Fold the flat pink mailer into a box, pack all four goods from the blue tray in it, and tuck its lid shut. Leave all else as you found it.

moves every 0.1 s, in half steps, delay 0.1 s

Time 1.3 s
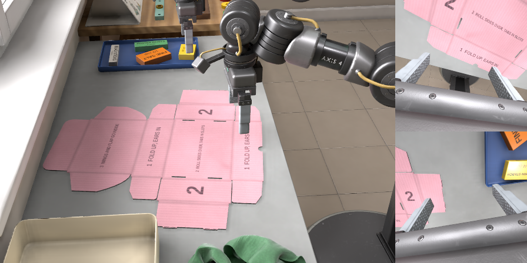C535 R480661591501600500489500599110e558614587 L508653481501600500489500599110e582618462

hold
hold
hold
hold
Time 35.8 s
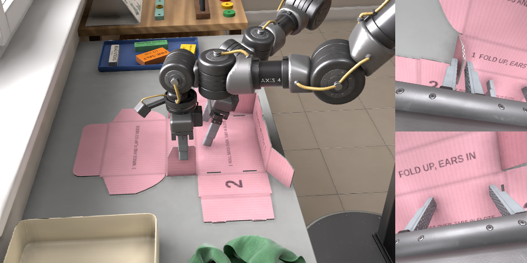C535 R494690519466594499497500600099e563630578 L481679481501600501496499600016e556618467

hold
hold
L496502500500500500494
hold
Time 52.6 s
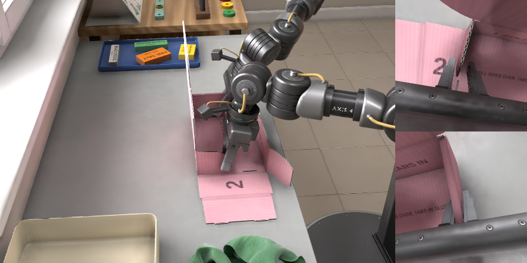C535 R501688538448585497494500600009e569631604 L505682478475597499498501600024e591635453

L548452480482560505497
L552464483482562505500
L555478490483564502500
L559488497481564498500
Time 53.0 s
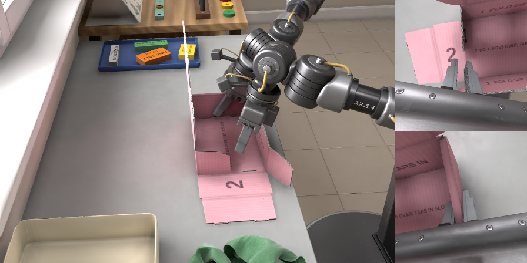C535 R501688538448585497494500600009e569631604 L514670475470595498534512593014e601637451

L564496501482562496500
L567502504481562494500
L568504506483562493500
L568506506483562493500
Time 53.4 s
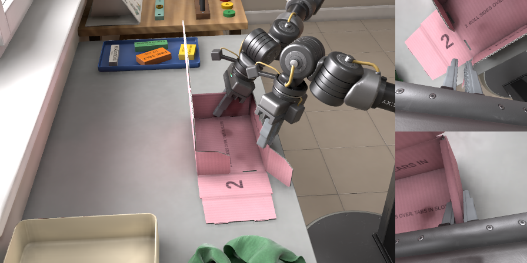C535 R501688538448585497494500600009e569631604 L528668476471596500570522568014e613637454

L564512506483560493500
L557526502484562490500
L534556496486558485500
L510578488490550480500
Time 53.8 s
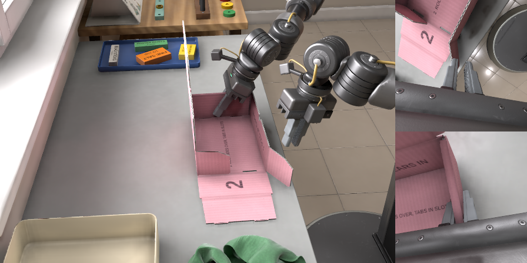C535 R501688538448585497494500600009e569631604 L543671477476597500594523524014e626636456

L478562471495530485500
L458530456
L442512456499502498500
L436510463
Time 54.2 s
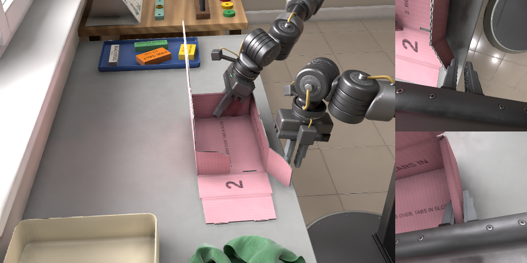C535 R501688538448585497494500600009e569631604 L539681470485599500599515505014e620637460

L435516477
L435522490
L434528507
L433532523
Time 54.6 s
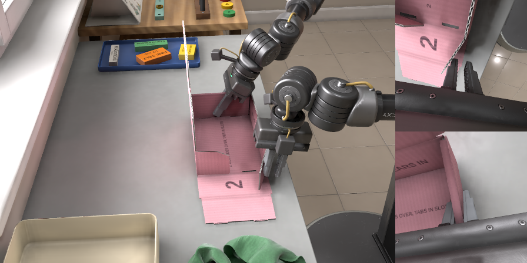C535 R501688539448585497494500600009e569631604 L527683467485599500599515505014e608637458

L439524544
L452518556
L468510552
L477504543
